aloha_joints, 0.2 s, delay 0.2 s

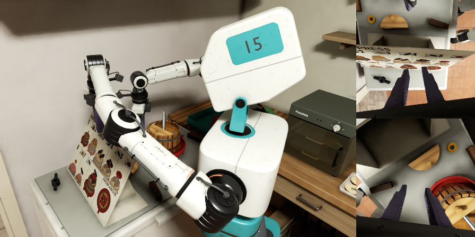R joints 122 26 -120 82 121 -81 21, 517 -158 216, -1 0 -100, 42 -91 0, 42. L joints 114 -3 -93 37 -72 106 -64, 559 31 323, -1 0 -100, -97 26 1, 30. Torso joints 396. Base. Camera -61 710 861, 37 -80 -47, -90 -44 4
[1.981, -0.049, -1.627, 0.639, -1.254, 1.858, -1.110, 0.23, 2.128, 0.447, -2.102, 1.429, 2.111, -1.413, 0.373, 0.33, 0.396, 0.000, 0.000, 0.000]

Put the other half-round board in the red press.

[1.981, -0.047, -1.626, 0.643, -1.254, 1.857, -1.108, 0.23, 1.919, 0.385, -2.126, 1.232, 2.024, -1.309, 0.112, 0.33, 0.396, 0.000, 0.000, 0.000]
